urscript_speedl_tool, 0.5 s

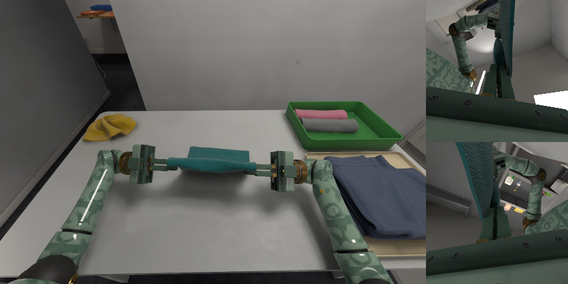R 102 386 275, -99 -14 -5, -4 60 -80, 4. L -115 386 290, 98 -13 -16, 5 -61 79, 4. Base. Head 0 45. Camera 523, 0 71 71, 100 0 0

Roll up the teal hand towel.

speedl(in_tool([0.008, 0.014, -0.002, -0.14, 0.03, -0.61]), a=5) # right
rq_move(255) # right
speedl(in_tool([0.010, -0.015, 0.000, 0.15, 0.03, 0.62]), a=5) # left
rq_move(241) # left
set_base([0.000, 0.000, 0.000])
set_head([0.00, 0.00])
